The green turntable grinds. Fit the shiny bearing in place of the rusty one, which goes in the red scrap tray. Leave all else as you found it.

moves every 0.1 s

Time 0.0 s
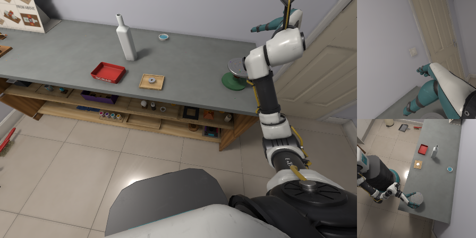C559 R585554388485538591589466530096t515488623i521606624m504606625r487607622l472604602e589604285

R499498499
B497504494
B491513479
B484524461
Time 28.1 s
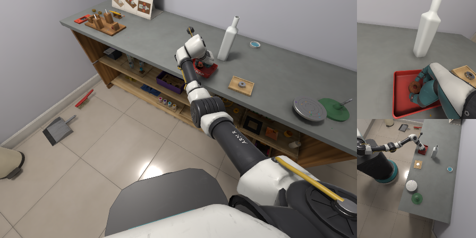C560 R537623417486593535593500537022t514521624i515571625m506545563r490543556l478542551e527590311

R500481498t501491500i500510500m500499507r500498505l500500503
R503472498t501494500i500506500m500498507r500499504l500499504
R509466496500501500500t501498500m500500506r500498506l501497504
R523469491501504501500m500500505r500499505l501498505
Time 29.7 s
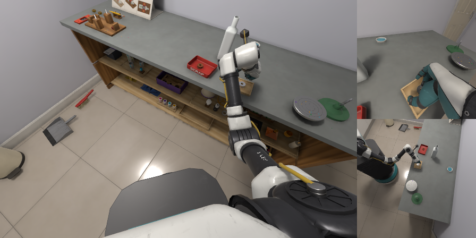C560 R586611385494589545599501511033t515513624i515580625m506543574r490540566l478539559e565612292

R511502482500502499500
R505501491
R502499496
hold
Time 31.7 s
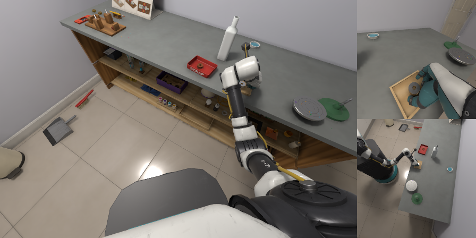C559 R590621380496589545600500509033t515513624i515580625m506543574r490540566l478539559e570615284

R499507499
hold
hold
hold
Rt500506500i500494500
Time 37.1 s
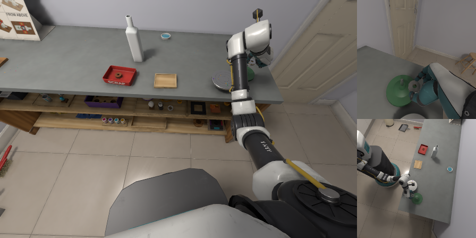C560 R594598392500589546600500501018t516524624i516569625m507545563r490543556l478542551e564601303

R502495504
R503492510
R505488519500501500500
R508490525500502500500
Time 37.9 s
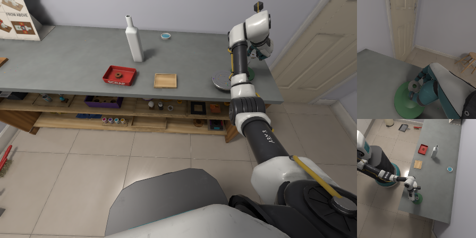C560 R599598406501589545600500497018t516524624i516569625m507545563r490543556l478542551e559589312

R500506499
R500501498
hold
hold
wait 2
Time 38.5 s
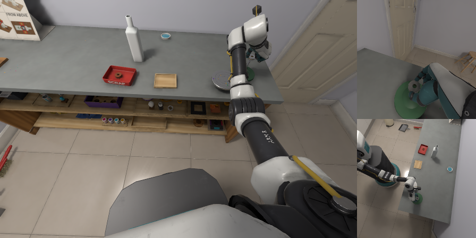C560 R599600406502589545600500496018t516524624i516569625m507545563r490543556l478542551e559590312

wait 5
R499501497
R499505497
R499508497
R499508499
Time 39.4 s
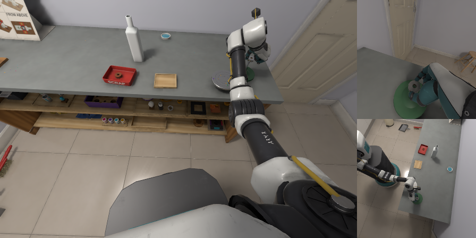C560 R599603406502589545600500496018t516524624i516569625m507545563r490543556l478542551e559591311

R499510499
R499513499
R500515498
R500516498
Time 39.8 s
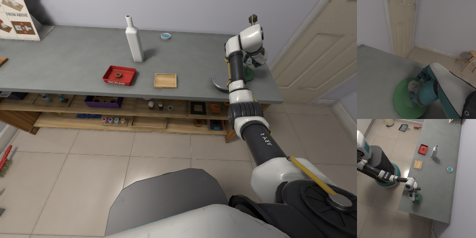C560 R599609406502589545600500496018t516524624i516569625m507545563r490543556l478542551e559593309

R500515498
R499513498
R499506499
hold
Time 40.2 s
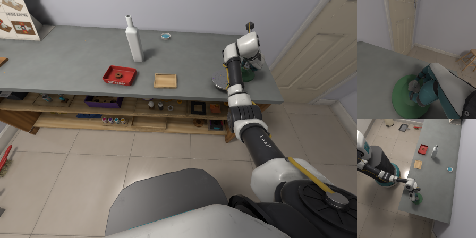C560 R599614406502589545600500496018t516524624i516569625m507545563r490543556l478542551e559596308

hold
R499498498
hold
Rt500511498i501489498
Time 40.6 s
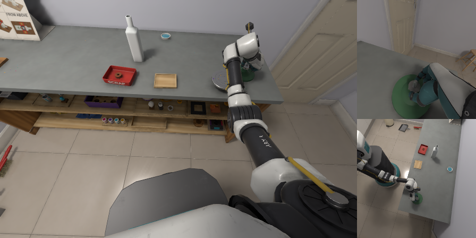C560 R599614406502589545600500496018t516524624i516569625m507545563r490543556l478542551e559596308

R500496499t499500500i500499500
Rt500498500i500502500
R500495499t500496500i500504500
R499493498t500490500i500511500m500499503r500499502l500499501
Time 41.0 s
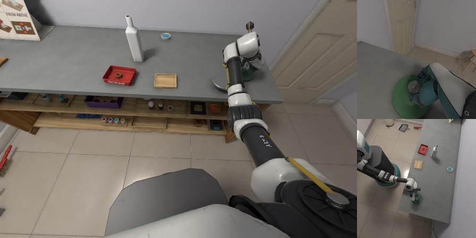C560 R599614406502589545600500496024t516520624i515573625m507545563r490543556l478542551e559595308

R499488498t500489500i500511500m500499506r500498505l501497503
R499481499t500493500i500507500r500499504l500499504
R499473499m500500506r500497504l501499503
R499468499m500500506r500498504l501499505
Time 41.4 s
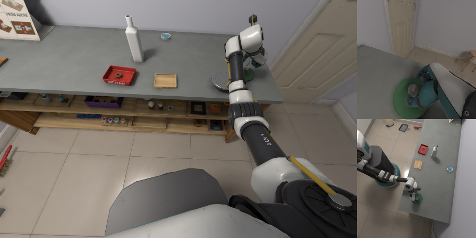C560 R599606406502589545600500496036t516511624i515582625m507543570r490540561l478540555e559593310

R500467498
R500471498l500500504
R500478499r500500502l500500502
R499486499t499500500
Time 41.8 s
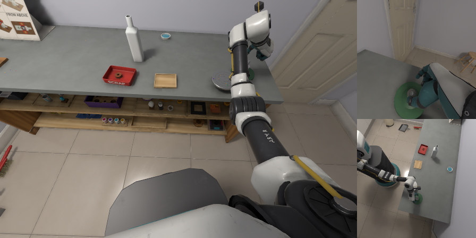C560 R599597406502589545600500496036t516511624i515582625m507543574r490539565l478539559e559589312

hold
Rr500501501
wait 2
Rt500499500i500502500m500500501
Rt500495501i501508501m499501512r500500503l500500501
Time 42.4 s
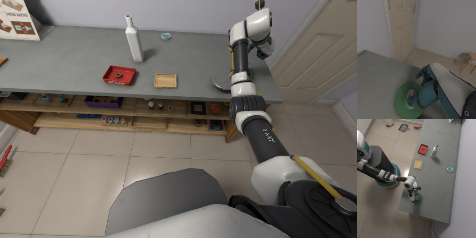C560 R599596406502589545600500496038t515511625i515583625m507543575r490540566l479539560e559588313

Rt500486501i503514501m498511532r499501524l501498514
Rt500481499i505519499m498539546r497526550l499510538
Rt500483498i504513499m498559537r497555550l494541546
Ri503509498m499550517r499558529l492562528
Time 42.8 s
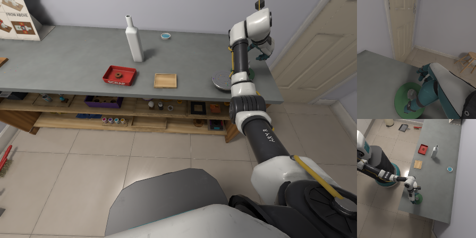C560 R599596406502589545600500496091t515490624i520603625m504590626r487577622l475562607e559588313

Rm500523502r500540506l495550506
Rm500509499r500519498l499527493
Rt500499500r500509498l500511495
R500498498500500502500t500513501i500487501m500490500r500492499l500492504
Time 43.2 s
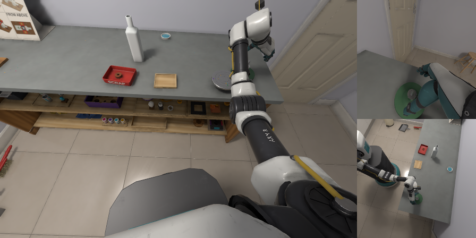C560 R599596406502589545600500496096t515488623i521606624m504605625r487605622l473600604e559588313

R500498496500502505500t500516501i500484501r500488500l500489505
R501498494501503509500i500487500m500488500r500488500l500489504
R501498492501504513500t500511500i500489500m500488500r500488500l500488501
R502499490501505517500t500513500i500487500m500488500r500488500l500489500
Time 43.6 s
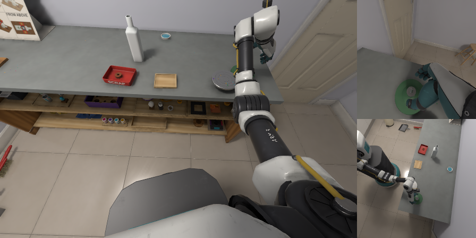C560 R599596404491588546599514492065t515507624i521586625m504587625r488588622l473583610e562587313

R502498490500505519500t500513500i500487500m500488500r500488500l500489500
R501499489500505519500t500511500i500488500m500488500r500488500l500490500
R501499489500504519500t500509500i500490500m500488500r500488500l500495500
R501500488500504519500t500508500i500495500m500493500r500493500l500496500
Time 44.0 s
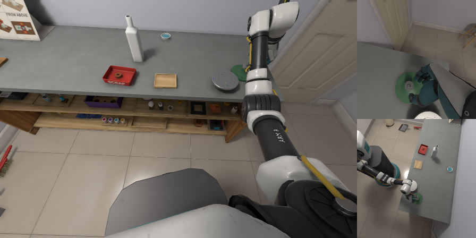C560 R599597400472583548591539486036t515521624i521570625m504572625r488573622l472573609e569585312

R501500487500503519500t500503500i500497500m500495500r500495500
R501501486500502519500t500503500m500497500r500497500
R501501484500501519500t501503499i500497499
R502503482500500519500t500502500i500499500
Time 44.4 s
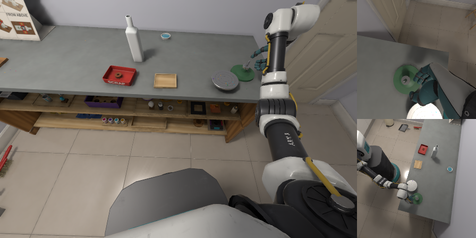C560 R599598395453573549577561483028t515525624i521568625m504569625r488569622l472571609e579585307

R502506480500500519500t500504499i500497500m500499500
R501509478501499519500t500500501i500501500
R498513474501499520500t500499500i500501500
R494516471501499520500
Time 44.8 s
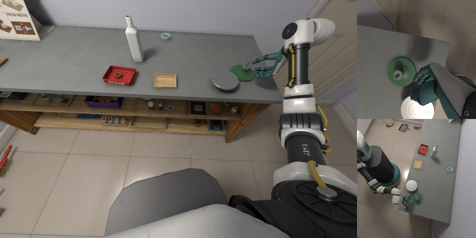C560 R598602387435558549559579484027t515526624i521568625m504568625r488569622l472571609e595586295

R487521469500500519500m500501500
R482523469500501518500
R478524471498502517500
R480520475498503514500
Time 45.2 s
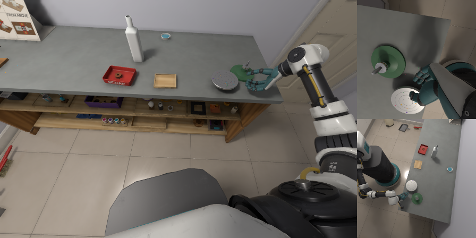C559 R591610377425544550541590483028t515525624i521568625m504569625r488569622l472571609e612581276

R484515482498503510500
R490509488499502506500
R495504494
hold
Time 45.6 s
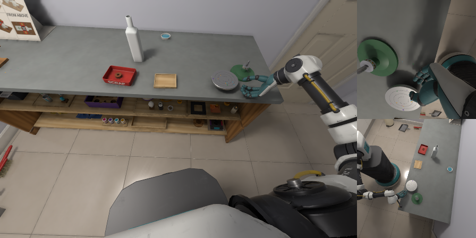C559 R587615372423537551531593480029t515525624i521568625m504569625r488569622l472571609e617574270

hold
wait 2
R493501502
R486504505
R480504510501500502500
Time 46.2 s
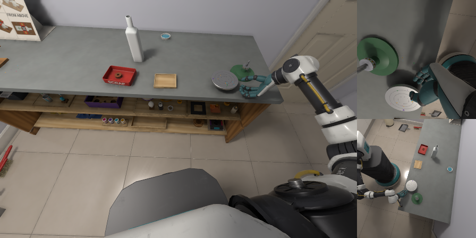C559 R585616373422537551531593480029t515525624i521568625m504569625r488569622l472571609e615579271

R477501513502500503500
R477499514503500505500
R478498513504500506500
R482497511504500505500
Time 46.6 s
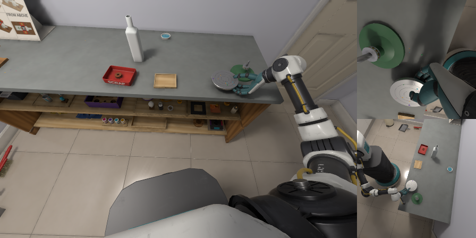C560 R577617378421532552527595482029t515525624i521568625m504569625r488569622l472571609e608589276

R484497508503500504500
R490497504502500503500
hold
hold
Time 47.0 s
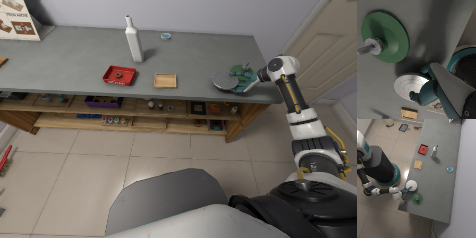C560 R572616381419526553522597486029t515525624i521568625m504569625r488569622l472571609e605592278

hold
Rt500504500i500496500m500495500
hold
Rt500504500i500501500m500499500
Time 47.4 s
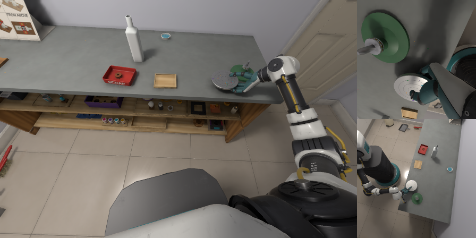C560 R572616381419526553522597486023t515528624i521566625m504566626r488569622l472571609e605592277

Rt500503500i500502500
Rt500503500m500501499
Rt500503500
Rt500503500
R499498499t500503500
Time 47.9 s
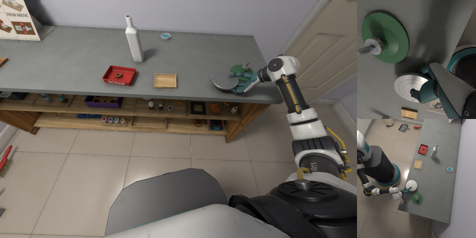C560 R572616381419526553522597486021t515533624i521569625m504568625r488569622l472571609e605592277

Rt500503500
Rt500503500
hold
Rt500503500
hold
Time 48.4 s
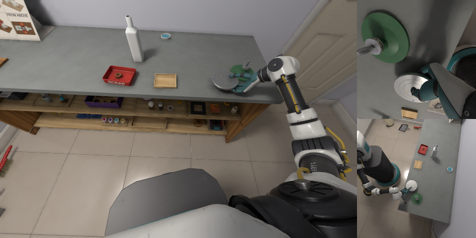C560 R572616381419526553522597486017t515537624i521569625m504568625r488569622l472571609e605592278

Rt500503500
hold
Rt499503500
hold
Rt500502500
Rt500503500
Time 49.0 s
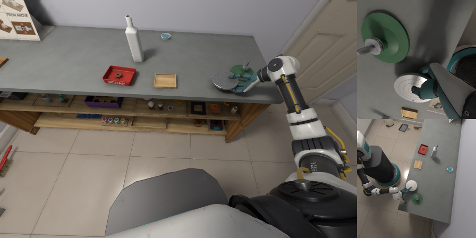C560 R572616381419526553522597486013t515541624i521569625m504568625r488569622l472571609e605592278

Rt500502499i500498500r500499500
Rt501511495i500492498m500497499r500498499
Rt503520490i499487496m500493498r500497499l500499500
Rt504526486i499484495m501491497r500496499l500498500
R499497499503500504500t503524487
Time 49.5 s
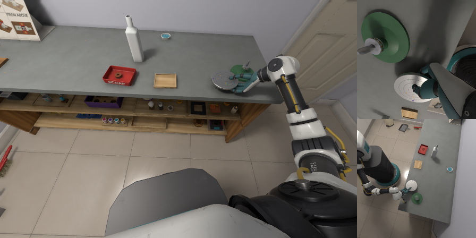C560 R572616381419526553522597486006t515545622i521566625m504567625r487568621l472571609e605592278

R499496499505500508500t503523488l500497500
R499495499508500512500r501496499
R499490499509500514500
R500480499507501511500i500484495l500498499
